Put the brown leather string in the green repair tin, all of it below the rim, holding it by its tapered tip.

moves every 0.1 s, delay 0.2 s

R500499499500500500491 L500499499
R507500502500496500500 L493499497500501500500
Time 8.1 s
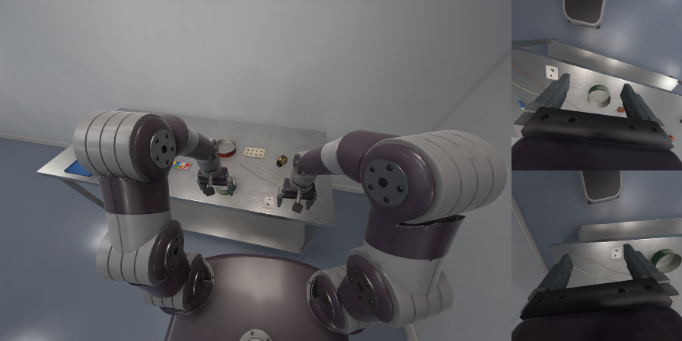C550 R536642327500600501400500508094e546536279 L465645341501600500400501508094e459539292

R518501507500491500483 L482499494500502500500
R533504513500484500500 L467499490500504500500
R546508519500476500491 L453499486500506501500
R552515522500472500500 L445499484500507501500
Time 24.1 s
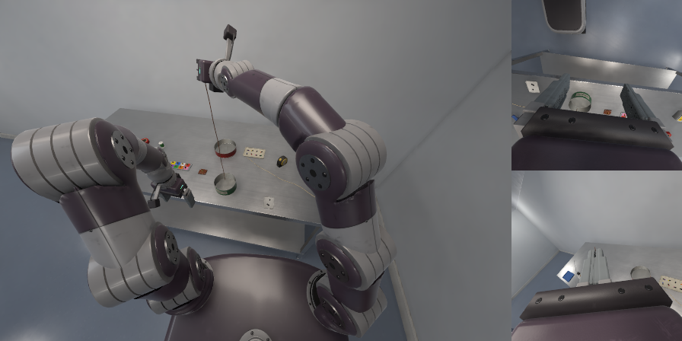C550 R461550396447519583583529547001e529542290 L429646331500600500403500524094e447539287

hold
hold
hold
hold
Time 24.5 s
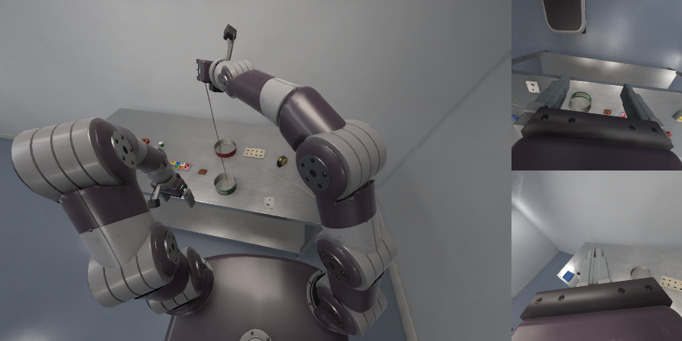C550 R461550396447519583583529547001e529542290 L429646331500600500403500524094e447539287

hold
hold
hold
hold
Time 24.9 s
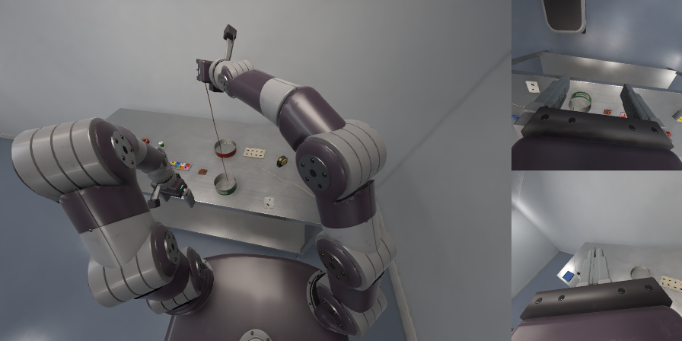C550 R461550396447519583583529547001e529542290 L429646331500600500403500524094e447539287

hold
R499505496
R496512494501499500500
R492520494501498500500
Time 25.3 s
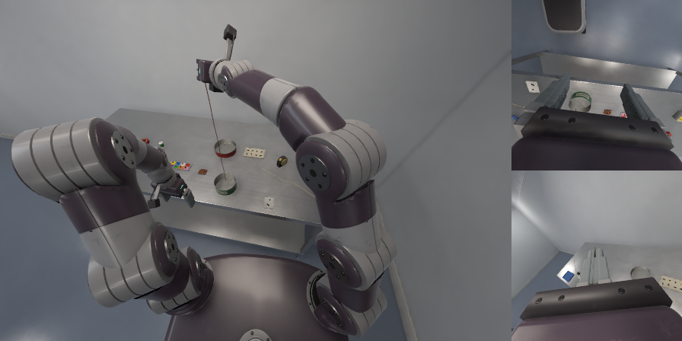C550 R460552395447519582583529547001e529542290 L429646331500600500403500524094e447539287

R489524495500497500500
R488528500
R488531504499499500500
R491533509
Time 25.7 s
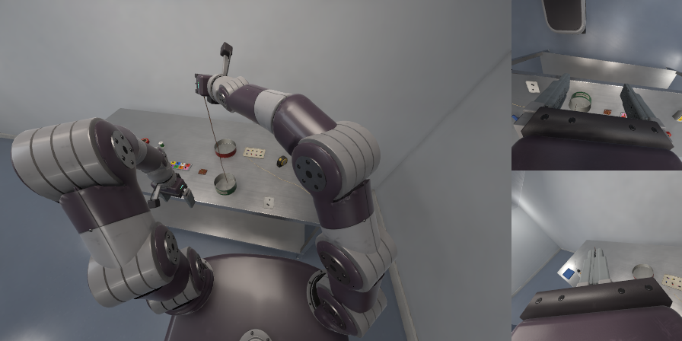C550 R455563396444519581582528550001e527544291 L429646331500600500403500524094e447539287

R496531512500501500500
R503532513500502500500
R509532511499502499500
R514530508499503499500
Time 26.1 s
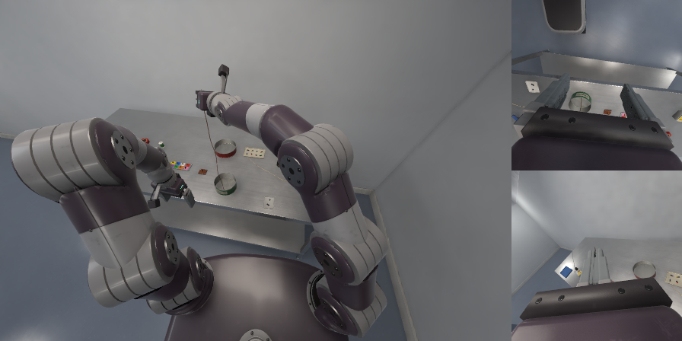C551 R454577401445520581583529548001e523549297 L429646331500600500403500524094e448539286

R518532505499503500500
R519531499500503500500
R519531493
R516532486499501499500
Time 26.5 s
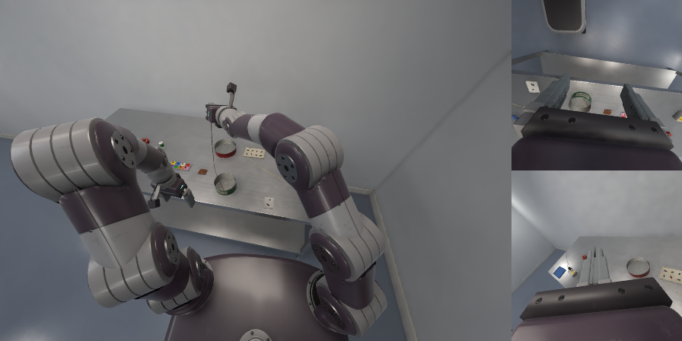C551 R459589403448521583584529545001e523552300 L429646331500600500403500524094e447539286

R510531480
R502532477499499499500
R493531478499497500500
R484532482499496500500
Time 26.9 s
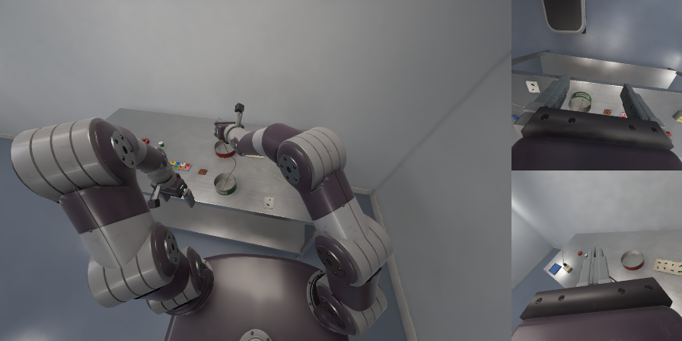C550 R463603396449522583585528545001e523552299 L429646331500600500403500524094e447539286

R479532489499495499500
R477533500499496499500
R478533510
R485535519
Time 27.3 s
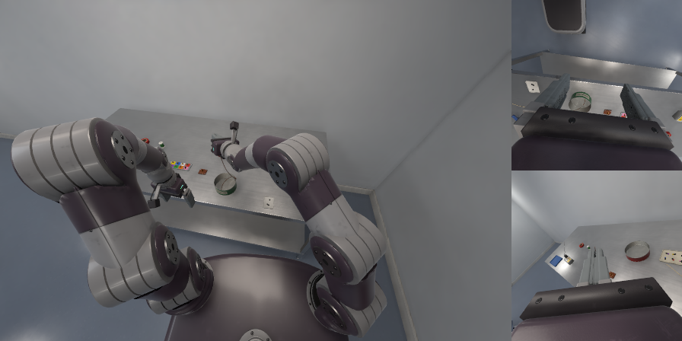C550 R455617393444525579583528549001e518559303 L429646331500600500403500524094e447539287

R495537526499501499500
R511540526499503499500
R524542521499505499500
R532542507499505500500
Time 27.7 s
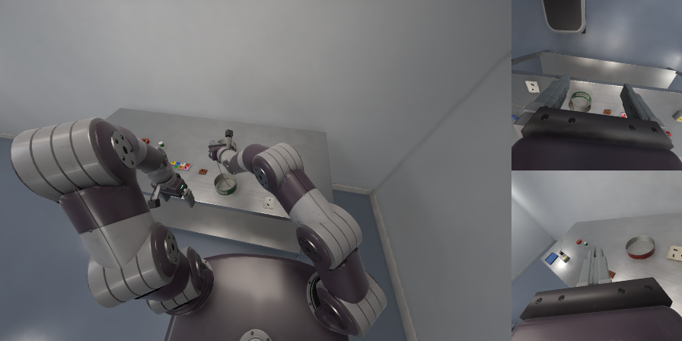C551 R453636404446527580584528547001e513574312 L429646331500600500403500524094e448539286

R534543492498505499500
R525543477499502499500
R511543469499499499500
R492543470498496499500
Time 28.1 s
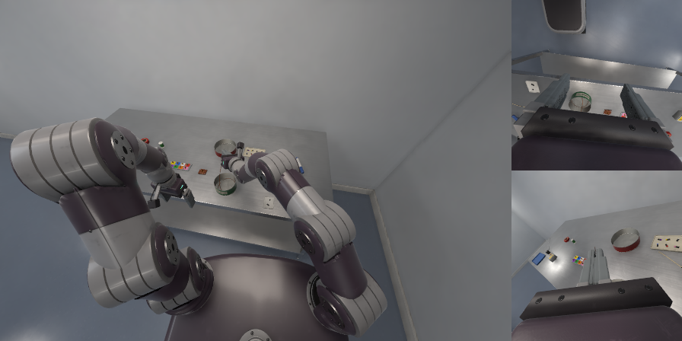C551 R463652401451529582586528542001e514582316 L429646331500600500403500524094e447539286

R479544477497495499500
R470544492497495498500
R471544507496496497500
R484543519495499496500
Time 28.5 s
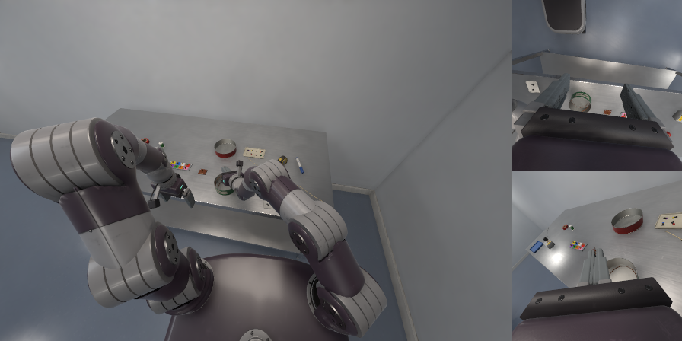C550 R456671393447532578584527546001e508595317 L429646331500600500403500524094e447539287

R500542524494502496500
R512538518493503496500
R517535507491503494500
R514532499489502492500
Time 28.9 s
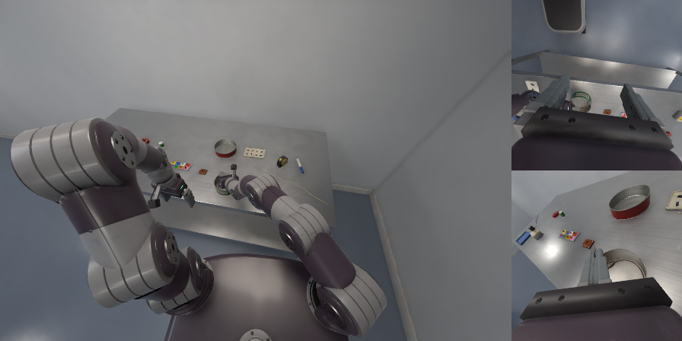C551 R454692402450544575587526542001e507613320 L429646331500600500403500524094e448539286

R508528495487501492500
R503524494488500492500
R500518496491500494500
R500510498495500497500
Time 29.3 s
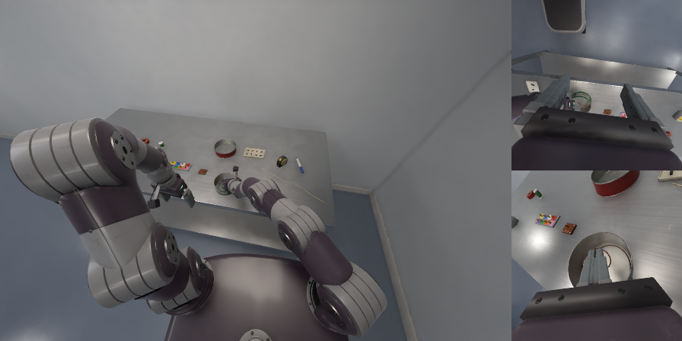C550 R457703401456560567590523538001e508618322 L429646331500600500403500524094e447539286

hold
hold
hold
hold
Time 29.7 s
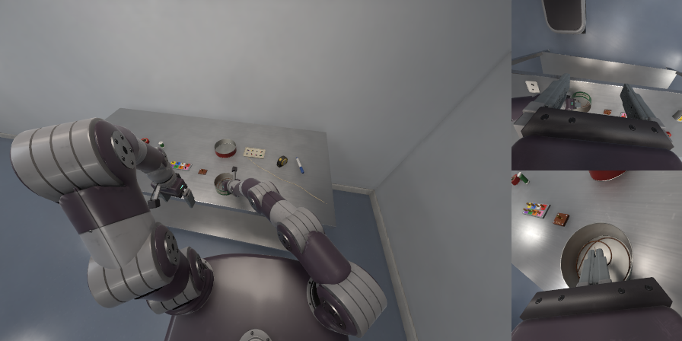C551 R456706400458564564590523537001e508620321 L429646331500600500403500524094e447539286

hold
R500498499
R500498500
hold
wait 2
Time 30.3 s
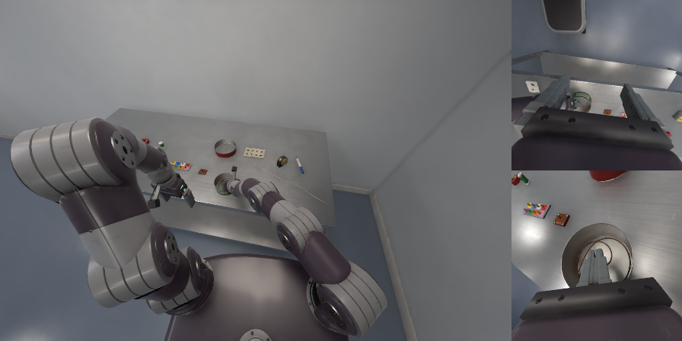C551 R456706401458564564590523537001e508620321 L429646331500600500403500524094e448539286

R501499499500500500540
R501499499500500500540
R501498499500500500540
hold
R501499498
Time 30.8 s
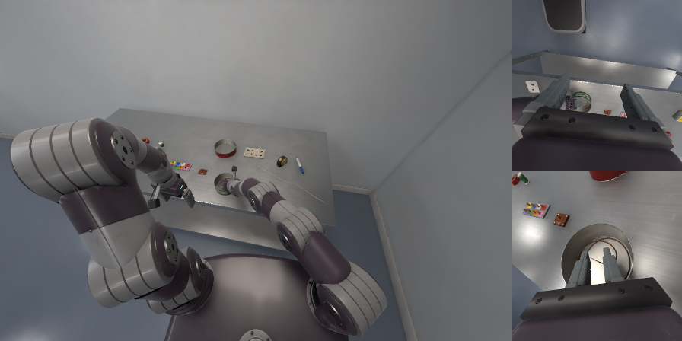C551 R456706401458564564590522537046e508620321 L429646331500600500403500524094e447539286

hold
R501496498
R502490497499500499500
R504483495498500499500
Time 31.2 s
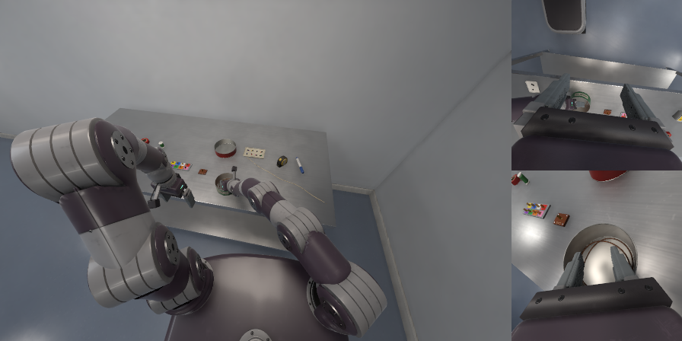C551 R456705400458564564590522537050e508620321 L429646331500600500403500524094e447539286

R505476493497500498500
R508468489497500498520
R511460483496500497500
R514456479495500497540
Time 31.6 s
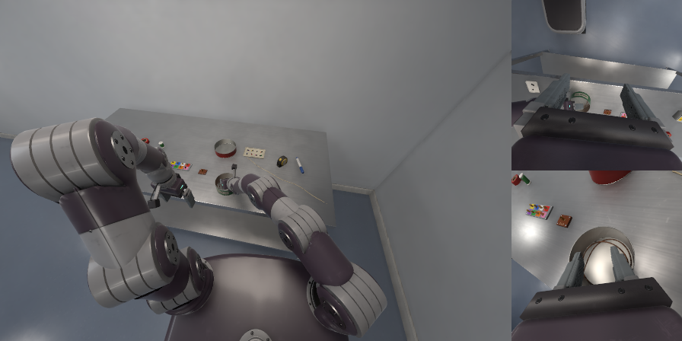C551 R458698398459567562591522536050e508607321 L429646331500600500403500524094e447539286

R515457476495500497524
R515463478495500497500
R512472482496500497500
R508481489497500498500
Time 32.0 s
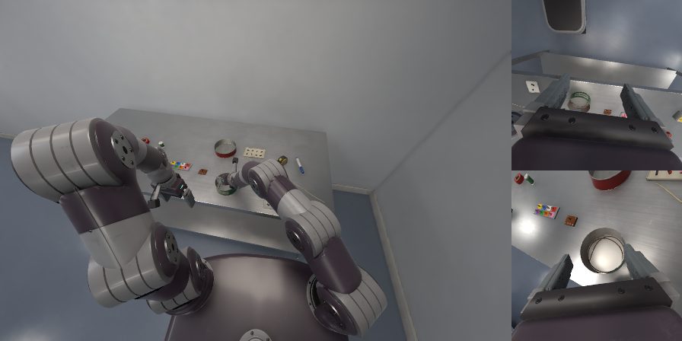C550 R463680390462572559592520535094e511585317 L429646331500600500403500524094e447539286

R504491495
hold
hold
hold
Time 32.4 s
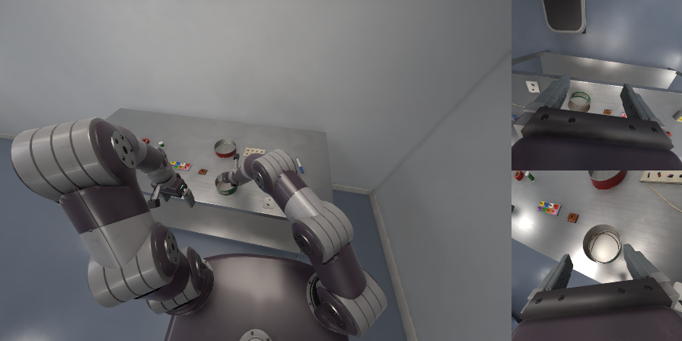C550 R466674386463574556592519534094e512580315 L429646331500600500403500524094e447539287

hold
hold
hold
hold
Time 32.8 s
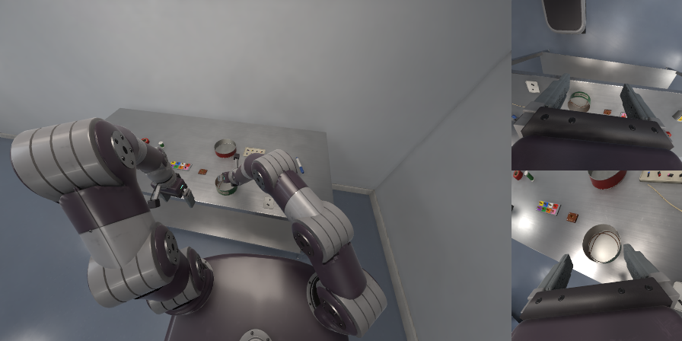C550 R466674386464574556592519534094e512579315 L429646331500600500403500524094e447539286

hold
hold
hold
hold
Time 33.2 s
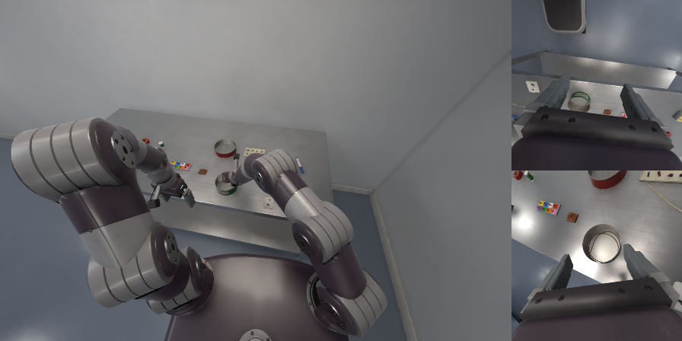C551 R466674386464575556592519534094e512579315 L429646331500600500403500524094e447539286

hold
hold
hold
hold
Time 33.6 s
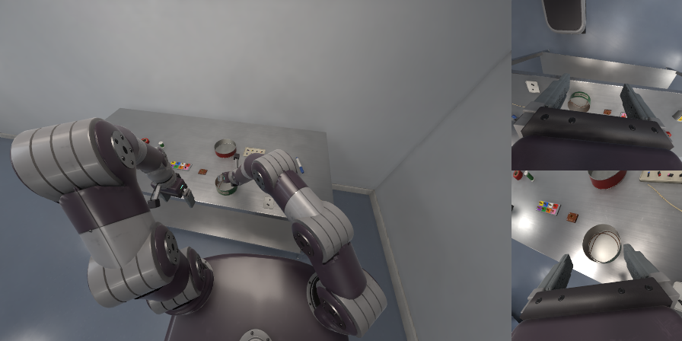C551 R466674386464575556592519534094e512579315 L429646331500600500403500524094e447539286

done
